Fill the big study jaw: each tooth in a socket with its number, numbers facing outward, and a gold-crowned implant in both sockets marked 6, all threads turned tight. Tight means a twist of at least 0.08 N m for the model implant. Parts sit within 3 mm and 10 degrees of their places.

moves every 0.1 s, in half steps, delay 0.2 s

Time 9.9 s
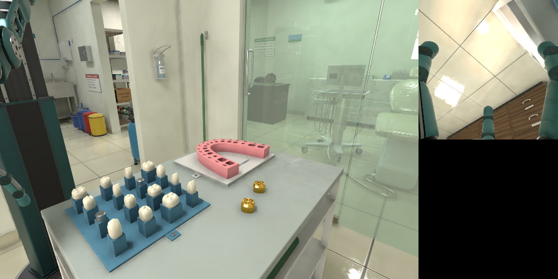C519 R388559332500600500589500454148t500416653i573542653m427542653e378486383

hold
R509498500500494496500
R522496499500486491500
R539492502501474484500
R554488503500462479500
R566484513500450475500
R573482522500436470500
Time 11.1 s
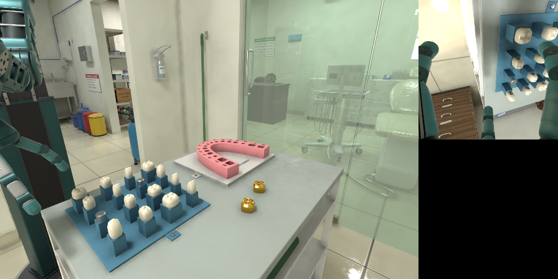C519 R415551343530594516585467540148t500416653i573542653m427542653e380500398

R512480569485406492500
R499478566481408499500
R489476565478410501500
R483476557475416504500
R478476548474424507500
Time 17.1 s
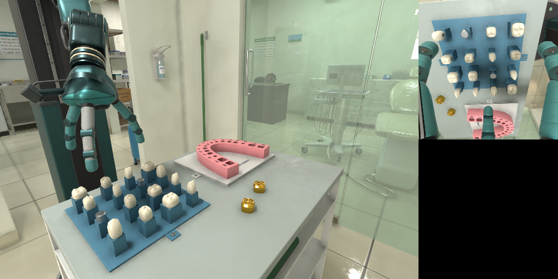C519 R443537358500600500478500597148t500416653i573542653m427542653e411518421

hold
R500500497500504500500t500504500i496498500m504498500
R501502494500510500500t500510500i492495500m508495500
R502502493500512500500t500511500i490494500m510494500
R501502494500510500500t500509500i491495500m509495500
R501502494500510500500t500507500i491495500m509495500
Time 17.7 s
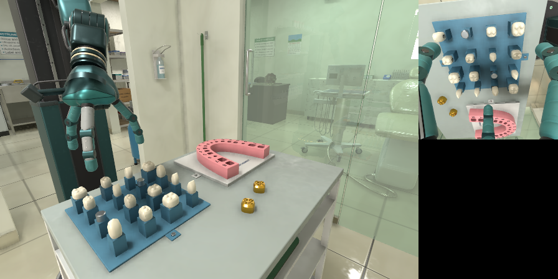C519 R443537357500600500482500598136t500423653i566538653m434538653e411518420

R499502493500512500500t500505500i491495500m509495500
R499502493500512500500t500505500i491495500m509495500
R502502493500510500500t500506500i491495500m509495500
R501502492500510500500t500508500i490494500m510495500
R499502493500512500500t500508500i490494500m510494500
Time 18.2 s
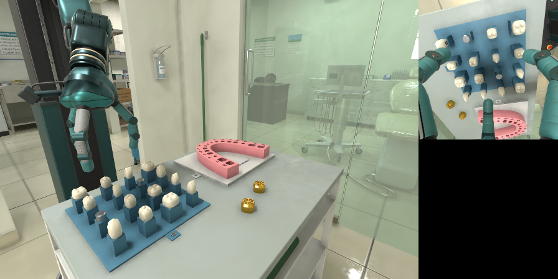C519 R443538355500600500492500600108t500434653i552530653m448530653e412517419

R499502493498512501500t500508500i490494500m510494500
R501502494498510501500t500508500i490494500m510494500
R501502494500510500500t500508500i489494500m511494500
R501502494500510500500t500509500i489494500m511494500
R502502493500512500500t500512500i489494500m511494500
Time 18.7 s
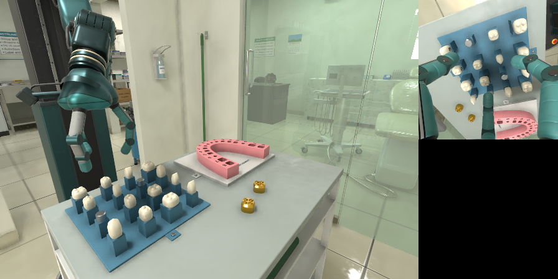C519 R443539353500600500504500600072t500449653i535520653m464521653e414516418

R502502493500512500500t500512500i489493500m511493500
R502502493500510500500t500513500i495497500m505497500
R499502493500510500500t500513499i495497499m505497499
R499502493500512500500t500513499
R501502494500512500500t500506498i489494496m511493496
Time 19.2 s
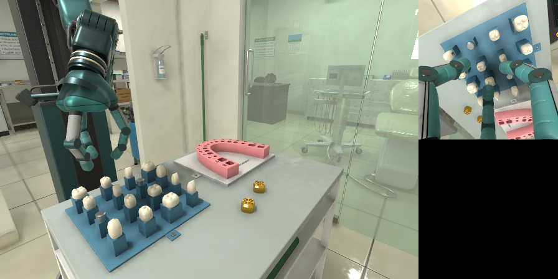C519 R444539351500600500514500599040t500468653i523513653m477513653e415516416

R501502494500510500500t500501500i499499500m501499500
R501502494500510500500t500502500i498499500m502499500
R502502493500510500500t500511497i490494495m510494495
R502502493500512500500t500500501i503502501m497502501
R499502493500512500500t500498501
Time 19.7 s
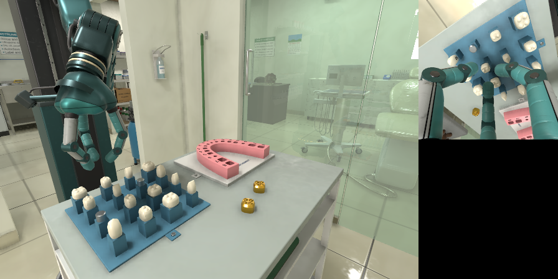C519 R444540350500600500523500597026t500476652i517510651m483510651e416515414

R499502493500512500500t500496502
R501502492498514501500i503502501m497502501
R501504489498516501500
R502504486500524500500
R502506483500530500500
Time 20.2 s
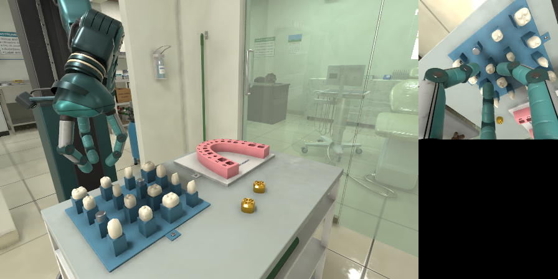C519 R444541348500600500535500594030t500476652i520512652m480512652e418514412

R503506478500534500500
R503508475500538500500
R501506479500534500500
R502504486500526500500
R501502492500514500500
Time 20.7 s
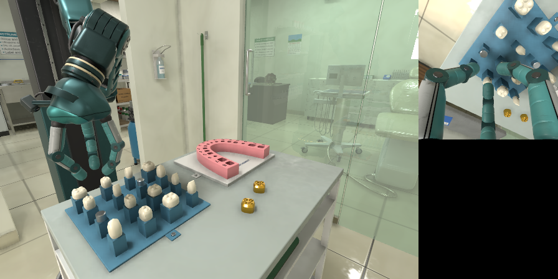C519 R445543342500600500564500577031t500476653i520512652m480512652e422510406

hold
hold
hold
R501504502
R500516500e501516502
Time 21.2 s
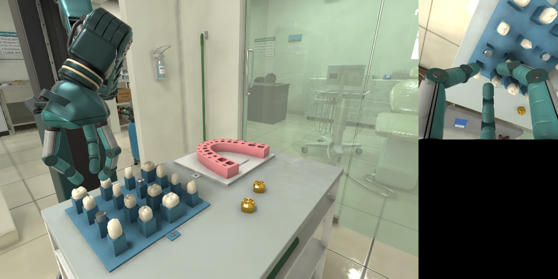C519 R445543341500600500569500573031t500476653i520512652m480512652e423509405

R500532500e500534500
R500544500e500544500
R500552500e500546503
R500550500e500544503
R500544500e500542503
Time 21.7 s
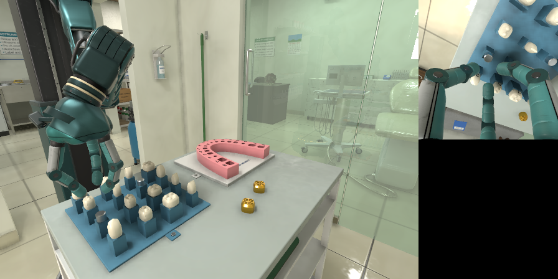C519 R445552341500600500568500573031t500476653i520512652m480512652e422517405

R500540500e500540500
R500540500e500540500
R500536500e502540499
R500526500e503538498
R500512500e503522498
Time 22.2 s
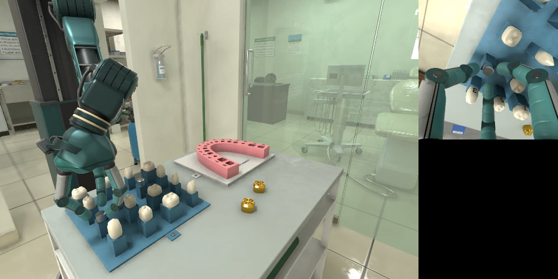C519 R445564341500600500568500573031t500476653i520512652m480512652e422528405

hold
hold
hold
hold
Rt500503500i498499500m502499500
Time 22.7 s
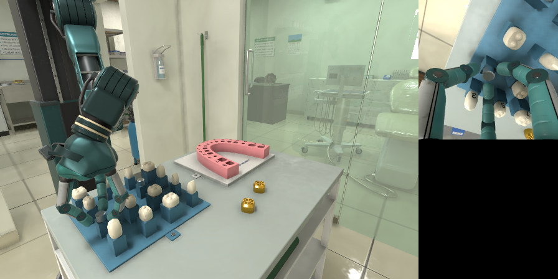C519 R445565341500600500568500573031t500476653i520512652m480512652e423531405

Rt500505500i496498500m504498500
Rt500505500
Rt500505500i496498500m504498500
Rt500505500i496498500m504498500
Rt500505500i496498500m504498500
Rt500501500i495497500m504497500
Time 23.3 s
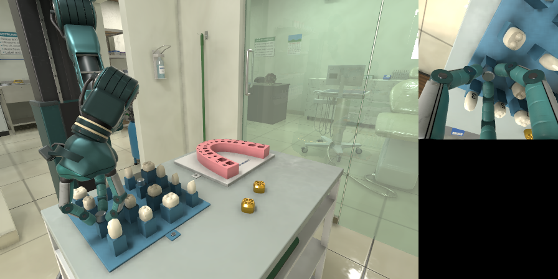C519 R445565341500600500568500573020t500483653i516509652m484509652e422531405

Rt500503499i497498499m503498499
Rt500508496i491495495m509495495
Rt500513494i485491491m514492491
R500498500t500514493i483490489m516491490
R500484500t500511494i486492491m513493492
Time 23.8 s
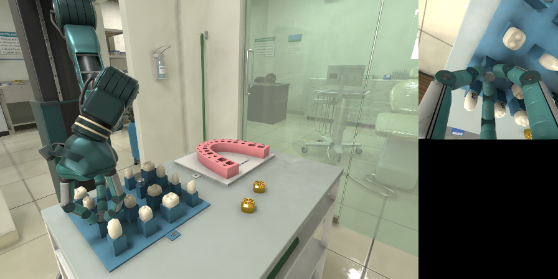C519 R445565341500600500568500573014t500486652i514508653m487508652e422531405

R500468500t500508495i489493493m510494494
R501448502t500508496
R504434505500498500500
R524434524500484500500
R546444548498468501500t500509496i488493494m511494494
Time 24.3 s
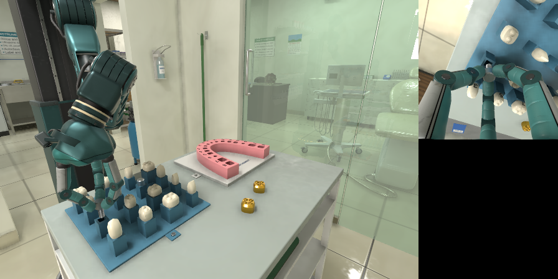C519 R446553342500600500567500574014t500486652i514508652m487508652e425529402

R563464570498456501500t500511495i486492492m513493493
R574486587501450502500t500512494i485491491m514492492
R577500592503448500500i484490491m515491491
R577502592503446500500
R576502590502446499500
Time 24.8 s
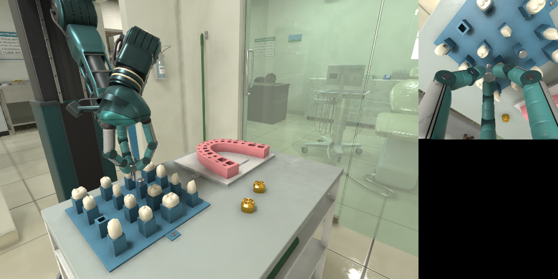C519 R464547363500600499529501596013t500486652i514508652m487508652e431531412

R576500590502446499500t500510495i486492492m513493493
R576500590502446499500t500511495i485491491m514492492
R577500592502446499500t500508497i489493494m510494495
R577500592502448499500t500509496i487492493m512493494
R578500589502448499500t500511495i485491492m514492493
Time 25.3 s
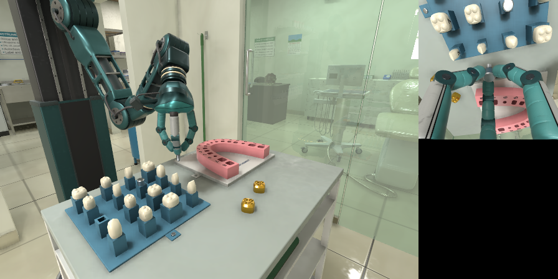C519 R483547385500600500483500598014t500486652i514508652m487508652e436533424

R578500589502446499500t500512494i484490491m515491491
R577500592502446499500
R577502592502446499500
R578500589502446499500
R578500589502446499500
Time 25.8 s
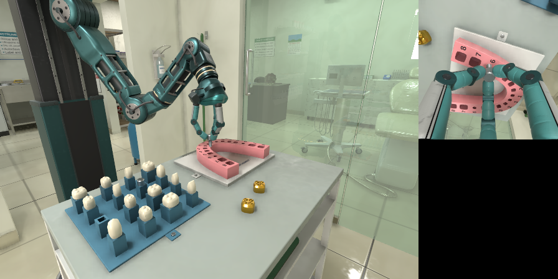C519 R506547413499600500433500574013t500486652i514508652m487507652e443531434

R578500589502446499500
R573502583502450499500
R567506575500456497500
R553514560500464497500
R540524545502472499500
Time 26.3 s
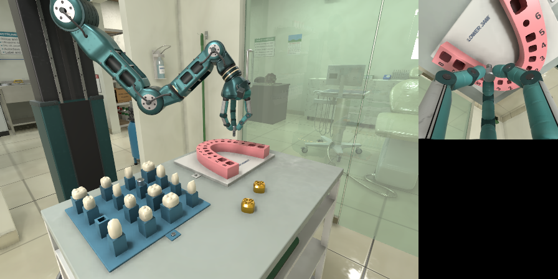C519 R524548434499600499408499539013t500486652i514508652m487508652e452524442

R525530526502482499500
R511530511502492499500
R502526503t500510495i486491492m513493493
R500520500t500508496i489493494m510495495
R499510498i489493494
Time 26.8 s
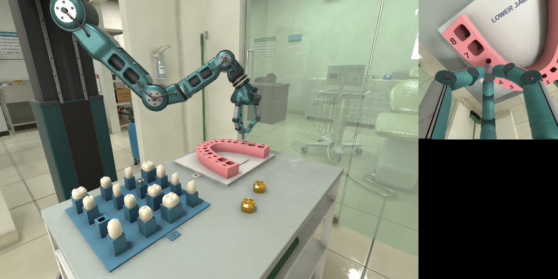C519 R530555441499600500403499524013t500486652i514508652m487508652e453524444

R499504498i489493494m511494494
Ri489493494m511494494
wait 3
R500502500
R502504499
R500508497
